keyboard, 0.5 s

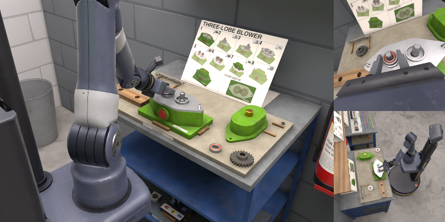R 3 552 1043, 55 55 62, 75 -1 -66, 41. Base. Camera 685, 0 53 85, 100 0 0

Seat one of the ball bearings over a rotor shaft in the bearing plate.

> f1 z10
